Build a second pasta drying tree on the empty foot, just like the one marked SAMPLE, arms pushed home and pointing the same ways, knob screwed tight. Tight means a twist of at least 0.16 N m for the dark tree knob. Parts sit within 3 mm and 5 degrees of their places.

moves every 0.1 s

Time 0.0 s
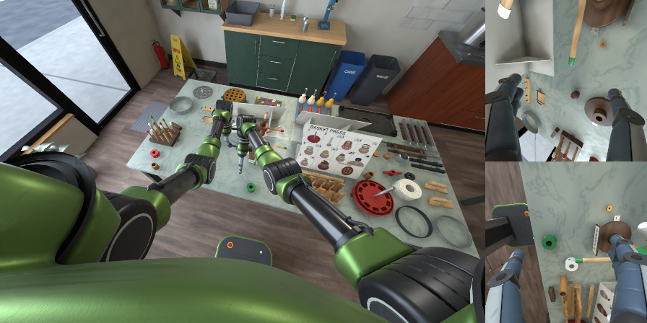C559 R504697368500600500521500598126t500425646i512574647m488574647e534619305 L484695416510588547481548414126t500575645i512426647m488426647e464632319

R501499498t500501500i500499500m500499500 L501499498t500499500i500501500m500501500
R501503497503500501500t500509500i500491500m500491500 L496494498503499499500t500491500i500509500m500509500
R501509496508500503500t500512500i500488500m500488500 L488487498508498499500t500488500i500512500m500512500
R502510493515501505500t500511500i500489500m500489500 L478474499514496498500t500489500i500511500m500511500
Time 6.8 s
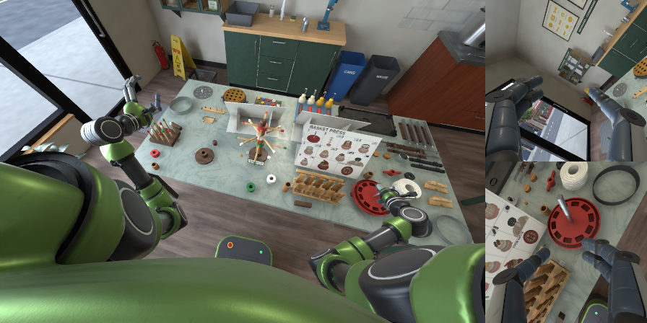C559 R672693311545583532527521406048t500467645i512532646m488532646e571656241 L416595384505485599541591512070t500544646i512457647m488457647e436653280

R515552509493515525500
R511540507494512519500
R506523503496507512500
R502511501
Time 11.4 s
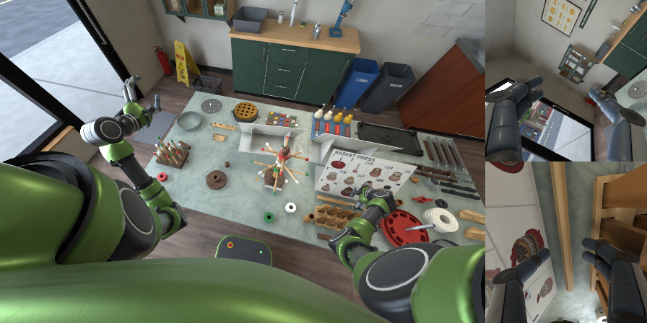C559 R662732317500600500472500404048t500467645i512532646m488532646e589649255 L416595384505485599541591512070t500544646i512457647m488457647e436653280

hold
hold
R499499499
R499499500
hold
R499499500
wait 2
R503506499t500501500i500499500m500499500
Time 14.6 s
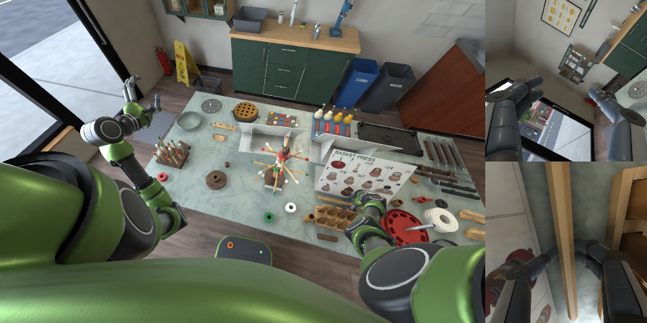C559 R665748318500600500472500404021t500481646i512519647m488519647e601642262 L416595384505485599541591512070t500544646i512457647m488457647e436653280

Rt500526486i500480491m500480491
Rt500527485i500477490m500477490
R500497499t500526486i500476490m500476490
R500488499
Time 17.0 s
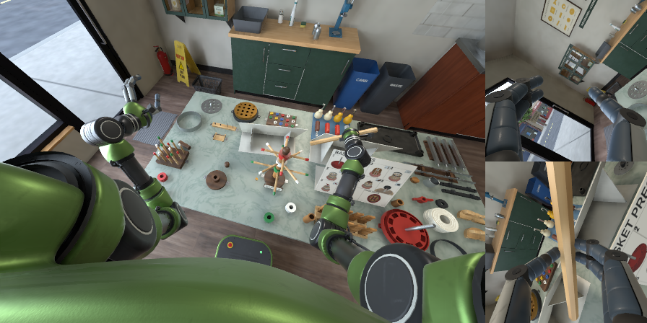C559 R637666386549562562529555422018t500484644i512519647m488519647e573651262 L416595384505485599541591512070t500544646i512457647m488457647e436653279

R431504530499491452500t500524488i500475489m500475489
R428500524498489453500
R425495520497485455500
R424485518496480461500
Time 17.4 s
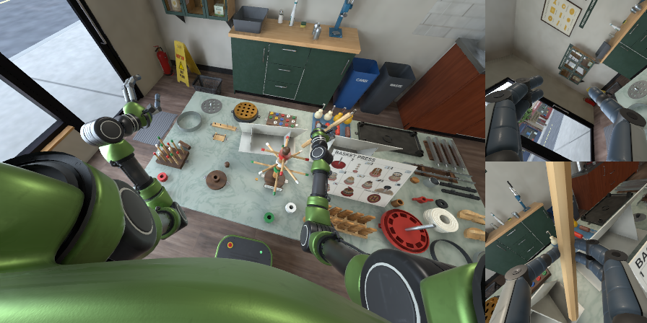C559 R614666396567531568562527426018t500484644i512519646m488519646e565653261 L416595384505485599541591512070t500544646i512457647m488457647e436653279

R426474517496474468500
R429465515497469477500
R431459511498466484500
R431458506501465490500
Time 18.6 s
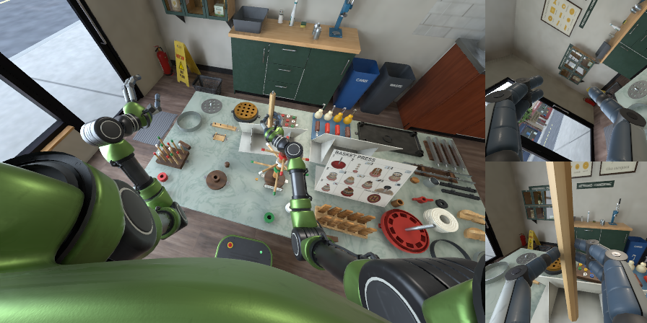C559 R535647400497501600600491504018t500484644i512519646m488518646e557654258 L416595384505485599541591512070t500544646i512457647m488457647e436653279

R427525473503488501500
R429528469502487502500
R432529465501487502500
R434531462500487502500
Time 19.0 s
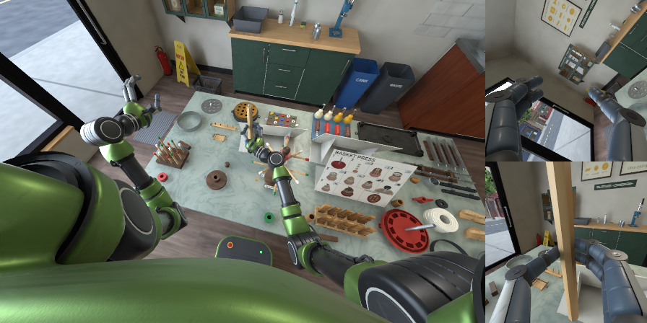C559 R510656391482499598598492517018t500484644i512519646m488518646e554655254 L416595384505485599541591512070t500544646i512457647m488457647e436653279

R436532460500487503500
R437533458499487503500t500524489m500475488
R438534458499487503500
R438534458499487503500
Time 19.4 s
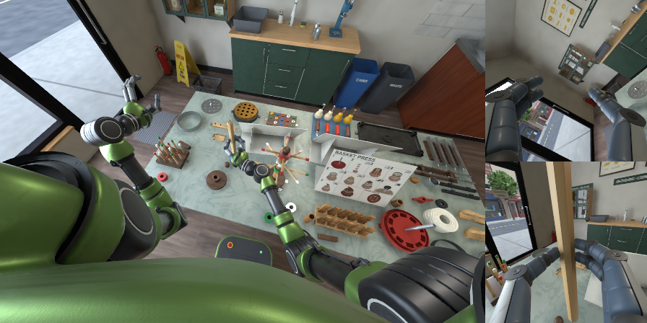C559 R488668378469498595595496531018t500484644i512518646m488518646e553655250 L416595384505485599541591512070t500544646i512457647m488457647e437653280

R439536459499487503500
R441537460498489502500
R446537463498490502500
R456536469498492501500
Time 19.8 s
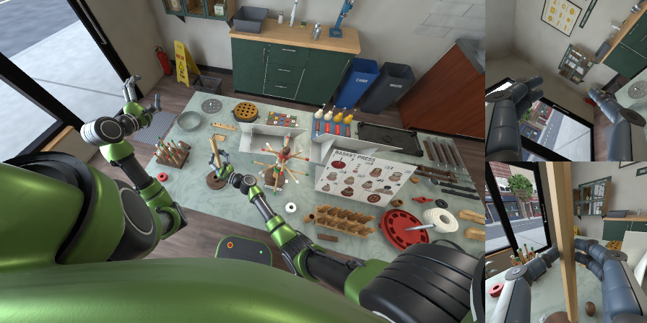C559 R467680365457499590590499543018t500483645i512518646m488518646e549655251 L416595384505485599541591512070t500544646i512457647m488457647e437653280

R469534477499494500500
R483529486499496500500
R493523493
R499514497
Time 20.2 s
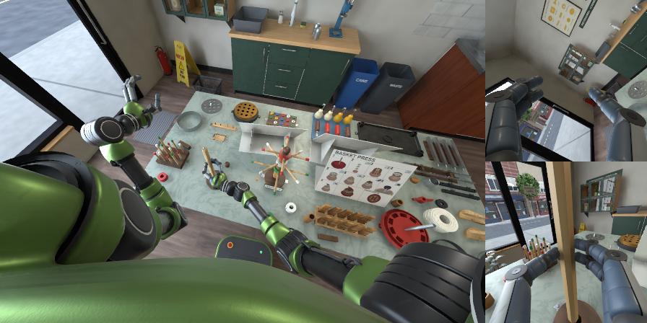C559 R459691359452500588588500548018t500483645i512518646m488518646e545654254 L417595384505485599541591512070t500544646i512457647m488457647e437653280

hold
hold
hold
hold
hold
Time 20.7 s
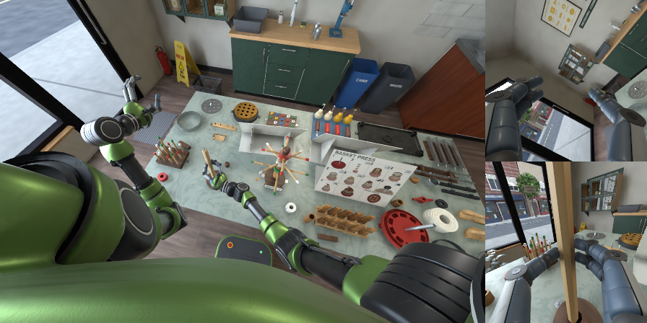C559 R459693359451500587587500549018t500483645i512518646m488518646e545654255 L417595384505485599541591512070t500544646i512457647m488457647e437653280

hold
R501499498
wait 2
R503499500501502500500
R505499501501504500500
R506499502502505500500
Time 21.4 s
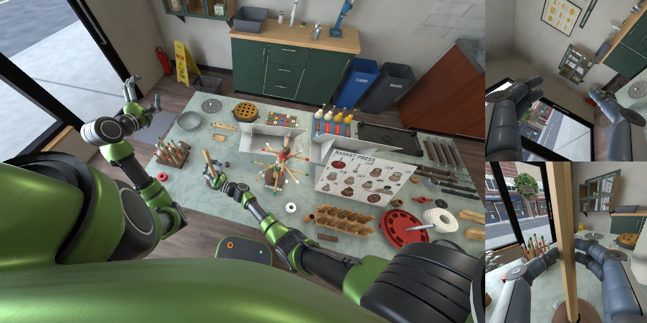C559 R459693359454499589589500546018t500483645i512518646m488518646e545654254 L417595384505485599541591512070t500544646i512457647m488457647e437653280

R505498501502504501500
R504498501
hold
hold
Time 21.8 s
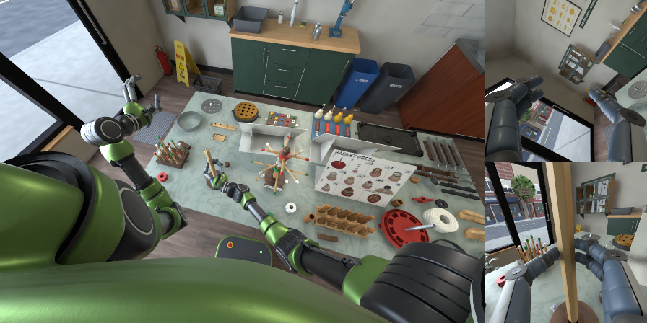C559 R461692360456498590590500544018t500483645i512518646m488518646e545654254 L417595384505485599541591512070t500544646i512457647m488457647e437653280

R501499499
Rt500524489i500475488m500476489
hold
R500500499
R500501499500501500500
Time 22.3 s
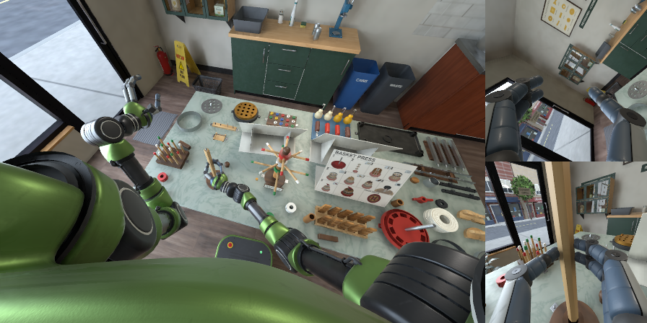C559 R461693360456498590590500544018t500483645i512518646m488518646e545654254 L417595384505485599541591512070t500544646i512457647m488457647e437653280

R500503499
R501504499
R501505499
R501505499
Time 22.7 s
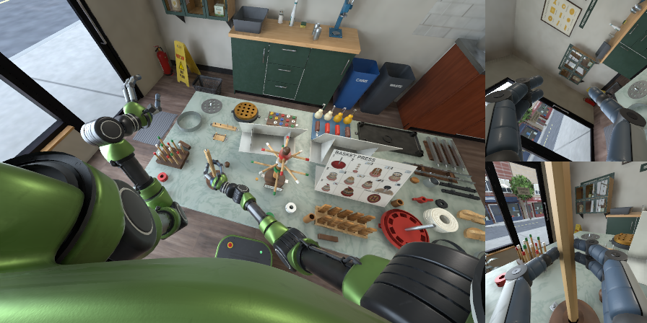C559 R460694360457498590590500543018t500483645i512518646m488518646e544653255 L417595384505485599541591512070t500544646i512457647m488457647e437653280

R501505499
R501506498
R501506498
R501499499500500500500
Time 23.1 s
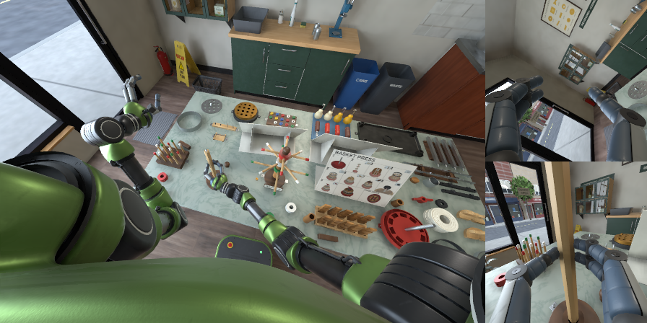C559 R460695361457497590590500543018t500483645i512518646m488518646e543653257 L417595384505485599541591512070t500544646i512457647m488457647e437653280

hold
hold
R501499499
hold
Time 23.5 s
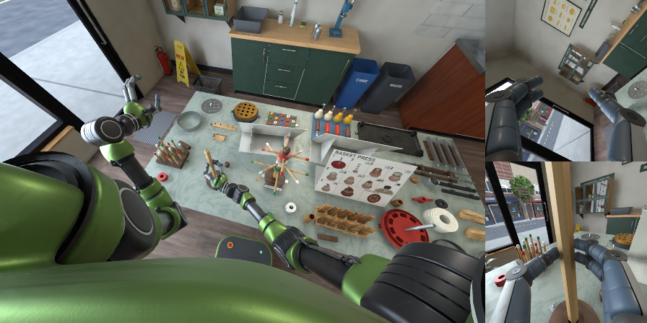C559 R460695361457498590590500543018t500483645i512518646m488518646e543653256 L416596384505485599541591512070t500544646i512457647m488457647e437653280

hold
R501496497499500500500
R501494498
R501492499
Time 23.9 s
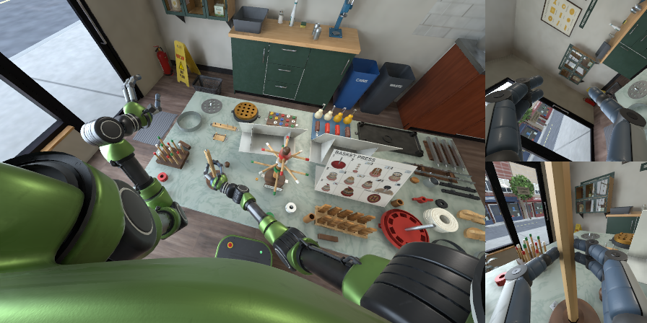C559 R460694360457498590590500543018t500483645i512518646m488518646e544653255 L417595384505485599541591512070t500544646i512457647m488457647e437653280

R501492499
R501494499
hold
hold
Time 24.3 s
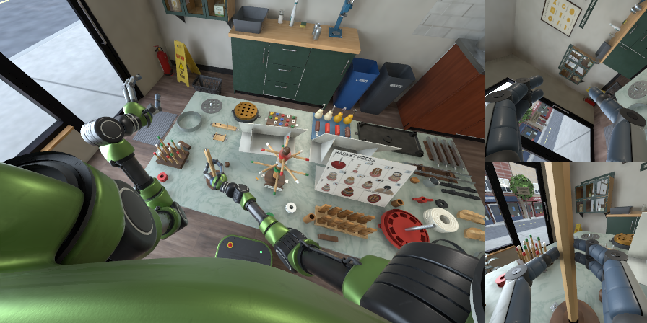C559 R460693360457499590590500543018t500483645i512518646m488518646e545654254 L417595384505485599541591512070t500544646i512457647m488457647e437653280

hold
hold
R501500499500498500500
R501501499500497500500
R501502499
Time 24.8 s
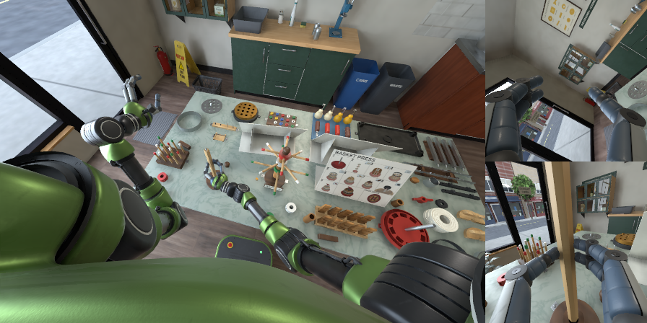C559 R460693360455499589589500545018t500483645i512518646m488518646e545654255 L417595384505485599541591512070t500544646i512457647m488457647e437653280

R501503499
R501504499
R501505499
R500505499
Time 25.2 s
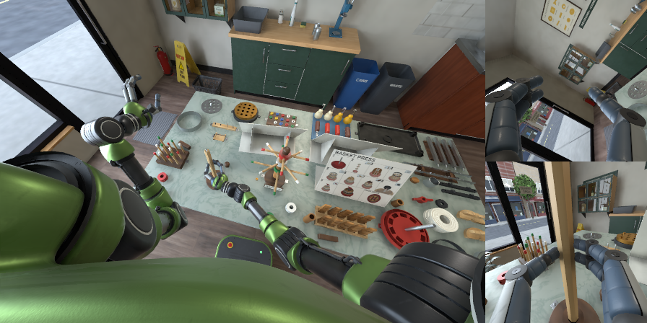C559 R461695360455499589589500545018t500483645i512518646m488518646e544653256 L417595384505485599541591512070t500544646i512457647m488457647e437653280

R500506499
R500506499
R501506498
R501506498
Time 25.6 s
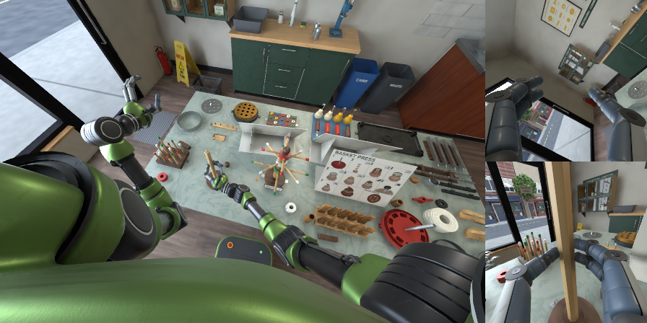C559 R460697360455499589589500545018t500483645i512518646m488518646e543653257 L417595384505485599541591512070t500544646i512457647m488457647e437653280

R501506498
R501506499
R501506499
R501506499
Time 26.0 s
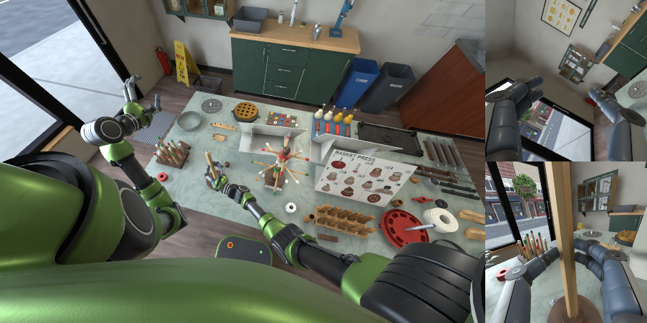C559 R460700360455499589589500545018t500483645i512518646m488518646e542652259 L417595384505485599541591512070t500544646i512457647m488457647e437653280

R501506499
R501506499
R500505499
R501506499
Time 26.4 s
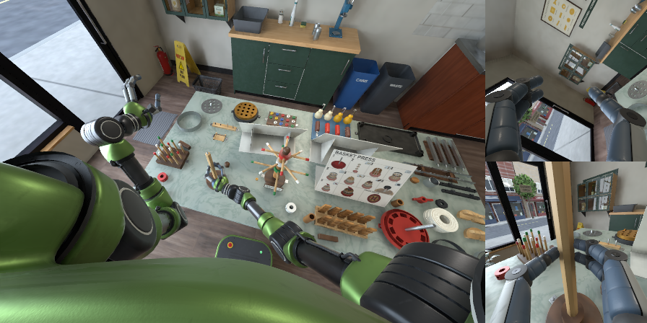C559 R460702360455499589589500545018t500483645i512518646m488518646e541652260 L417595384505485599541591512070t500544646i512457647m488457647e437653280

R500505499
R501506499
R501505499
R501504499
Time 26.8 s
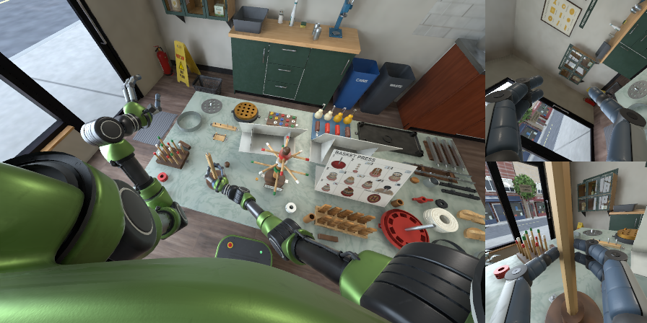C559 R460704361455498589589500545018t500483645i512518646m488518646e539651263 L417595384505485599541591512070t500544646i512457647m488457647e437653280

hold
R501499499500500500500
hold
hold
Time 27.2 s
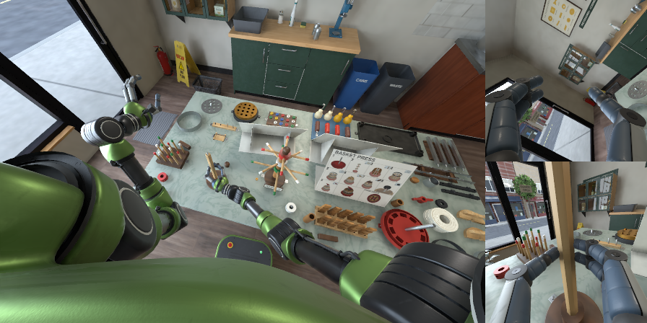C559 R460704361455498589589500545018t500483645i512518646m488518646e539650263 L416595384505485599541591512070t500544646i512457647m488457647e437653280

hold
R501499498
hold
Rt500522491i500478490m500479491
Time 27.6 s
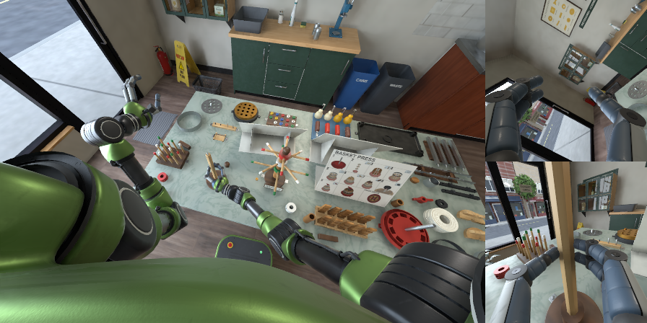C559 R460704360455498589589500545018t500483645i512518646m488518646e539651263 L417595384505485599541591512070t500544646i512457647m488457647e437653280

Rt500510496i500489496m500490496
Rt500499500i500501500m500501500
Rt500499500i500502500m500502500
Rt500498500i500503500m500503500
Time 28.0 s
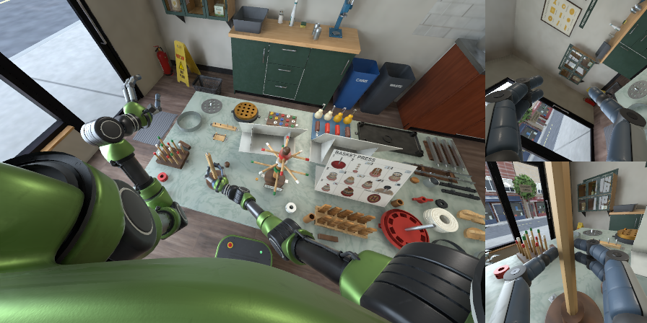C559 R460704360455498589589500545022t500481645i512520646m488520646e539651263 L417595384505485599541591512070t500544646i512457647m488457647e437653280

Rt500497500i500503500m500503500
Rt500489500i500509500m500509500
Rt500482500i500517500m500517500
Rt500482500i500517500m500517500
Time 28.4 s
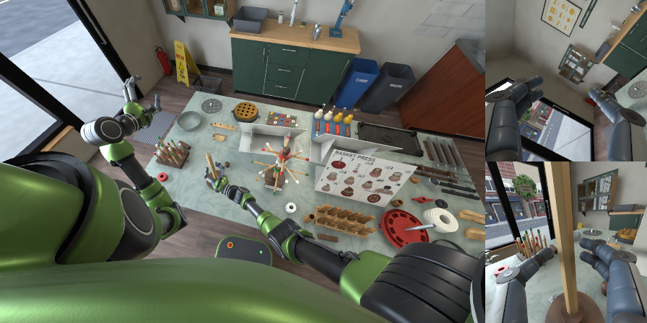C559 R460704360455498589589500545047t500467646i512531647m488531646e539651263 L417595384505485599541591512070t500544646i512457647m488457647e437653280

Rm500512500
hold
hold
hold
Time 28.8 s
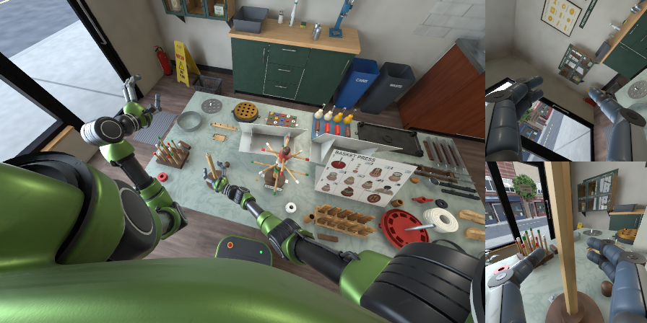C559 R460704360455498589589500545064t500459645i512539646m488540646e539651263 L417595384505485599541591512070t500544646i512457647m488457647e437653280

R504499493
R508499485
R515501474500499499500
R521504466501499497500
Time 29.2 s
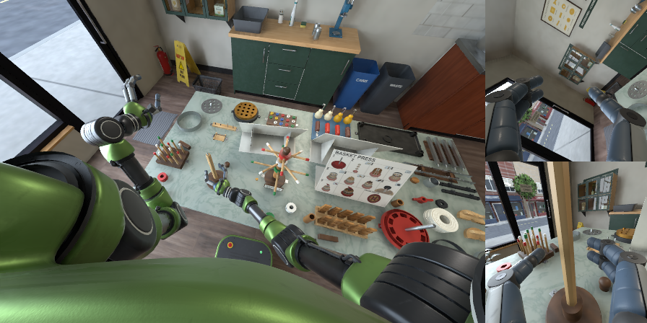C559 R463704355454499589589500546064t500459645i512540646m488540646e543653258 L417596384505485599541591512070t500544646i512457647m488457647e437653279

R531513460505497490500
R541525457509496482500
R549535456513493474500
R554541455515492470500
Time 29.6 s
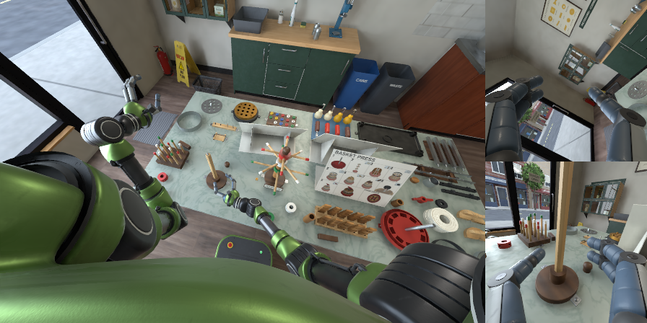C559 R476713341449501586583476549064t500459645i512540646m488540646e553656244 L416595384505485599541591512070t500544646i512457647m488457647e437653280

R554545456515489467500
R553547456515488466500
R553547457514485465500
R555545458513482465500
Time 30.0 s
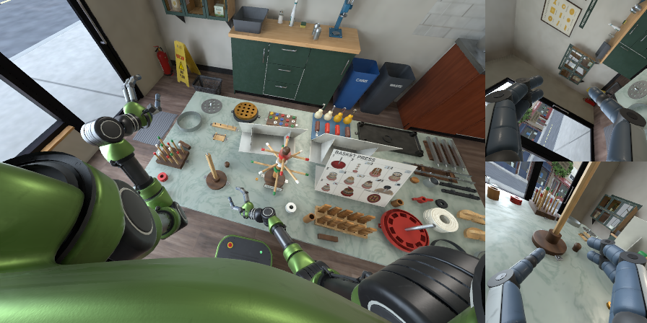C559 R493728326438509578558438553064t500459645i512540646m488540646e559657231 L416595384505485599541591512070t500544646i512457647m488457647e436653280

R561534461508480467500
R568519464502481469500
R569507461493483469500
R566502455484485467500
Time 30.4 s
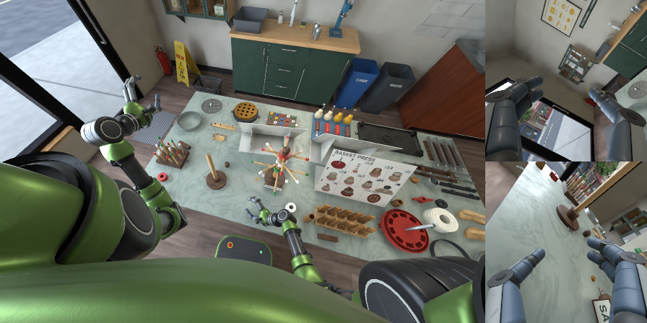C559 R515736313429533563519423561064t500459645i512540646m488540646e559656219 L416595384505485599541591512070t500544646i512457647m488457647e436653280

R559503449478488464500
R553505447476491461500
R553505452478493457500
R558503460483495454500
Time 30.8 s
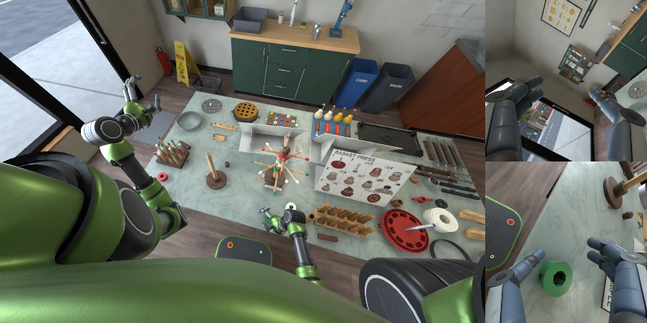C559 R533739295448575540480443580064t500459645i512540646m488540646e557653208 L416595385505485599541591512070t500544646i512457647m488457647e436653280

R566497472490497452500
R572491482497498452500
R575483493503498454500
R576478500507497456500
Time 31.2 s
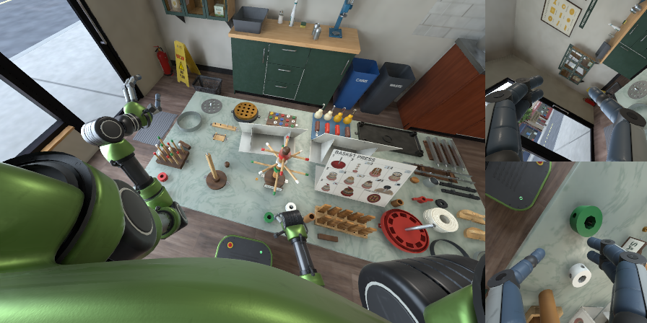C559 R558736288493593536453466581064t500459645i512540646m488540646e561651202 L416595385505485599541591512070t500544646i512457647m488457647e436653280

R575472505510495458500
R573468507511493459500
R568465508510491461500
R562465509508489463500
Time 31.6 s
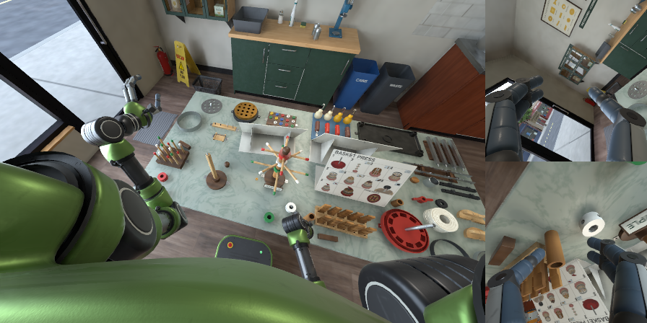C559 R584726291531583546434484574064t500459645i512540646m488540646e561649197 L416595385505485599541591512070t500544646i512457647m488457647e436653280

R550476509506490469500
R537492508504492477500
R522502506502495486500
hold
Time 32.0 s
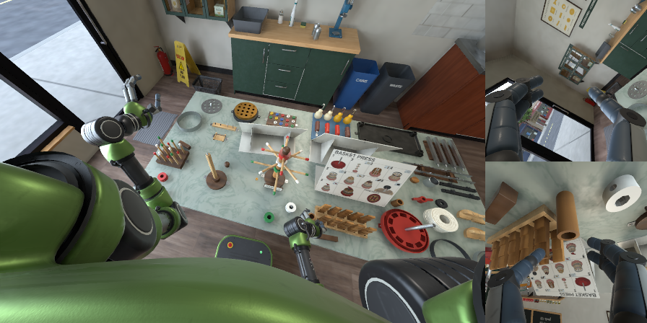C559 R596722293546572552426500567064t500459645i512540646m488540646e559648196 L416595385505485599541591512070t500544646i512457647m488457647e436653280

R503502502
hold
hold
hold
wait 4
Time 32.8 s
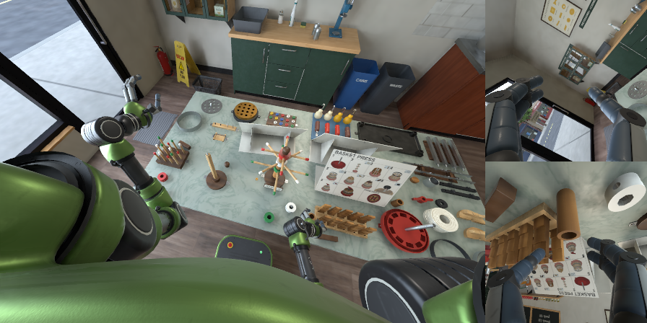C559 R597722293547571552425500567064t500459645i512540646m488540646e559649197 L416595385505485599541591512070t500544646i512457647m488457647e436653280

R499506499
R497512499501501500500t500508499i500494500m500494500
R495517499t500503500i500497500m500497500
R495519499t500509499i500493500m500493500
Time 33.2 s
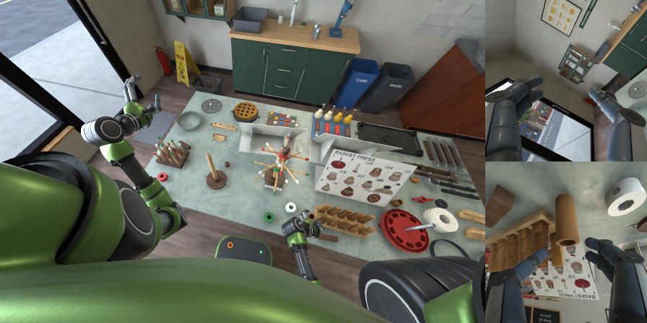C559 R596726294548570553426500567056t500463645i512536646m488537646e560649198 L416595385505485599541591512070t500544646i512457647m488457647e436653280

R499522500t500500501i500499500m500499500
R502525503
R504524504
R504521504i500501500
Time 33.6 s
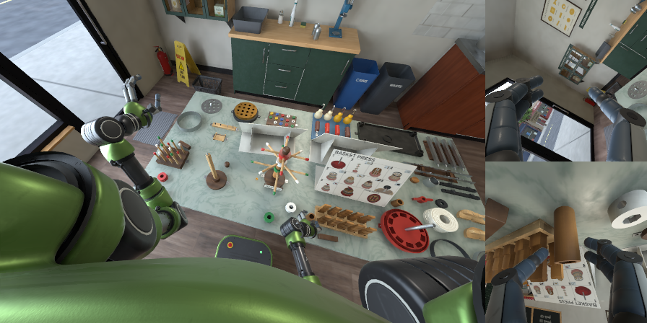C559 R596734295548570553426500567055t500464646i512535646m488535646e560651202 L416595385505485599541591512070t500544646i512457647m488457647e436653280

R503513502
hold
hold
hold
Rt500505499i500496500m500496500
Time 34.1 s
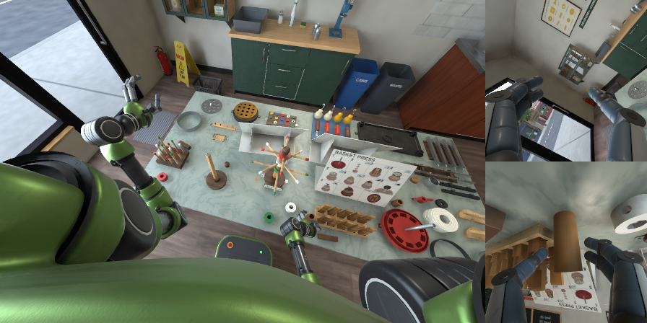C559 R597737295548570553426500567055t500464646i512535646m488535646e559652204 L416595385505485599541591512070t500544646i512457647m488457647e436653280

Ri500495500m500495500
Rt500505500
Rt500505500i500495500m500495500
Rt500505500i500495500m500495500
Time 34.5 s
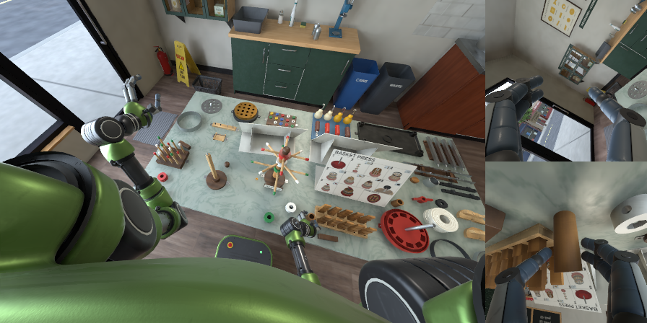C559 R597737295548570553426500567043t500470645i512530646m488530646e559652204 L416595385505485599541591512070t500544646i512457647m488457647e436653280

Rt500505500i500495500m500495500
Rt500505500i500495500m500495500
Rt500505500i500495500m500496500
Rt500501500i500499500m500500501
Rt500511497i500492498m500492498
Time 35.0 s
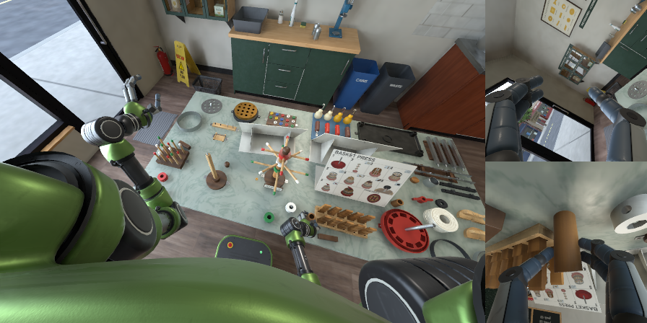C559 R597737295548570553426500567036t500474646i512526647m488526647e559652204 L416595385505485599541591512070t500544646i512457647m488457647e436653280

Rt500522492i500483495m500483495
Rt500529486i500477491m500477491
R500498499t500528487
R500487499i500475491m500475491
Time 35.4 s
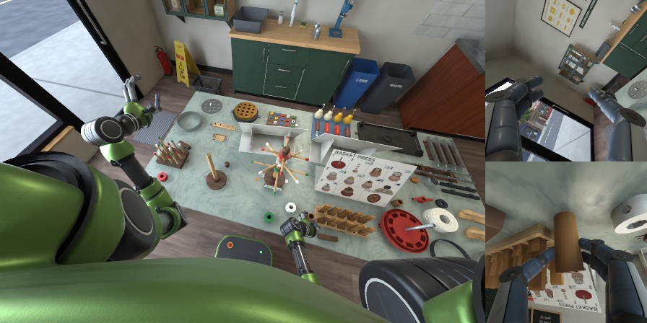C559 R597736295548570553426500567031t500477644i512525646m488526646e559652204 L416595385505485599541591512070t500544646i512457647m488457647e436653280

R499473500500499500500
R490458505500494500500
R477449511499488501500
R462447518498481501500
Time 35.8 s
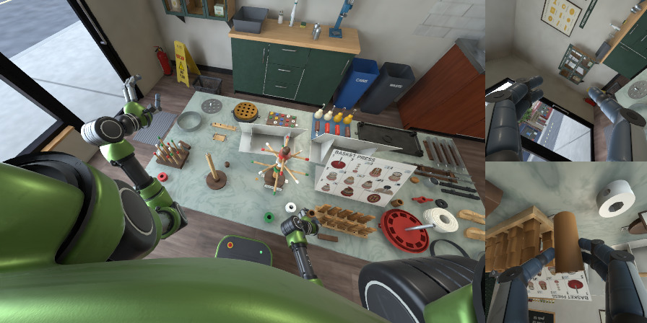C559 R592723298543571556421500561031t500477644i512525646m488525646e561650199 L416595385505485599541591512070t500544646i512457647m488457647e436653280

R452448522498477502500
R446451525498474502500
R442452527498473502500
R440454528498473502500
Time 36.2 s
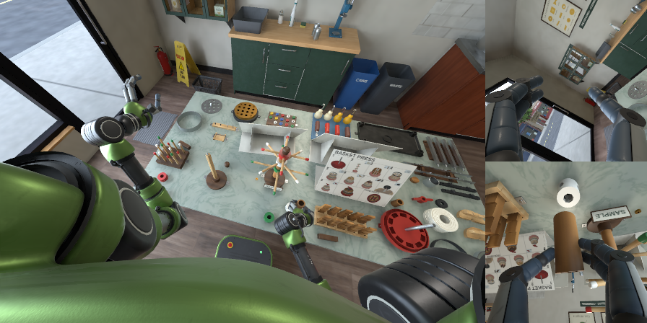C559 R573706307524574563407500535031t500477644i512525646m488525646e570648197 L416595385505485599541591512070t500544646i512457647m488457647e436653280

R439455529499473503500
R439457529499474503500
R438458530500474503500
R437459530500474502500
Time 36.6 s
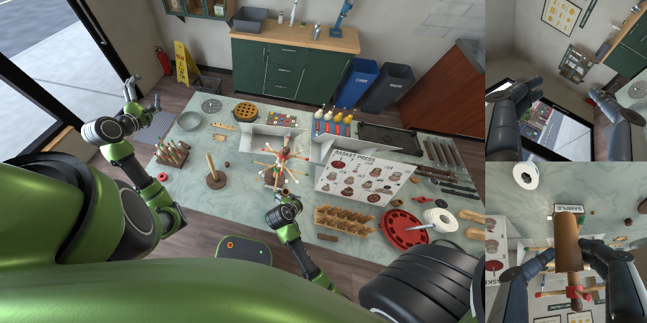C559 R552692317502575566400497506031t500477644i512525646m488525646e574650204 L416595385505485599541591512070t500544646i512457647m488457647e436653280

R437460530501474502500
R436461530501475501500
R436462530501476501500
R436462530501476501500
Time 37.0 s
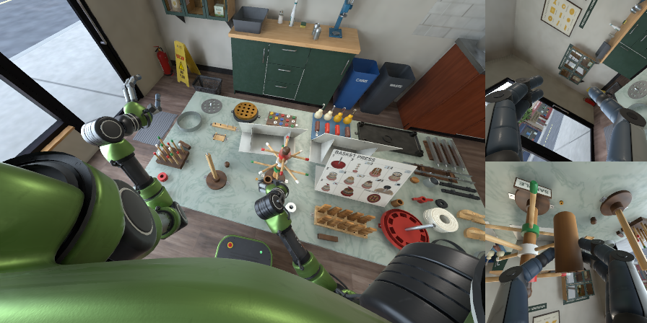C559 R530679328482575564403496477031t500477644i512525646m488525646e570654216 L416595385505485599541591512070t500544646i512457647m488457647e436653280

R436463530501476501500
R436463531502476501500
R435464531502476501500
R435464531502476501500
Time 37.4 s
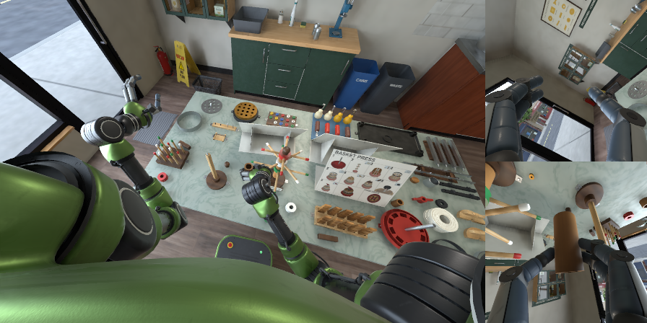C559 R508667339465574558413496451031t500477644i512525646m488525646e561657231 L416595384505485599541591512070t500544646i512457647m488457647e436653280

R435464530502476501500
R435464531503476501500
R435465531503476501500
R435466531503476501500
